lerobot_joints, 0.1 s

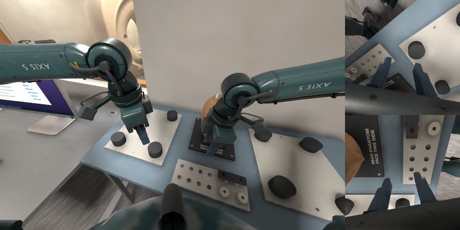R joints 123 41 -116 128 -73 68 -7, 341 -121 132, 2 9 -100, -100 8 -1, 43. L joints 112 38 -92 122 -69 84 17, 341 87 193, 1 -11 -99, 92 39 -3, 42. Torso joints 330. Base. Head 0 40. Camera 114 0 459, 76 0 -64, 0 -100 0
{"right_j1.pos": 122.5, "right_j2.pos": 40.9, "right_j3.pos": -116.1, "right_j4.pos": 128.1, "right_j5.pos": -72.8, "right_j6.pos": 67.7, "right_j7.pos": -6.5, "right_grip.pos": 39, "left_j1.pos": 111.9, "left_j2.pos": 38.3, "left_j3.pos": -92.3, "left_j4.pos": 122.4, "left_j5.pos": -69.3, "left_j6.pos": 84.2, "left_j7.pos": 16.8, "left_grip.pos": 38, "t1.pos": 329.5, "forward.pos": 0.0, "left.pos": 0.0, "turn_left.pos": 0.0, "pan.pos": 0.1, "tilt.pos": 40.1}

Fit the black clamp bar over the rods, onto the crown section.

{"right_j1.pos": 118.3, "right_j2.pos": 30.7, "right_j3.pos": -118.0, "right_j4.pos": 127.4, "right_j5.pos": -77.7, "right_j6.pos": 64.4, "right_j7.pos": -0.3, "right_grip.pos": 39, "left_j1.pos": 111.8, "left_j2.pos": 44.4, "left_j3.pos": -95.8, "left_j4.pos": 130.0, "left_j5.pos": -71.8, "left_j6.pos": 85.4, "left_j7.pos": 25.0, "left_grip.pos": 38, "t1.pos": 329.8, "forward.pos": -0.1, "left.pos": -0.2, "turn_left.pos": 0.0, "pan.pos": 0.0, "tilt.pos": 40.1}
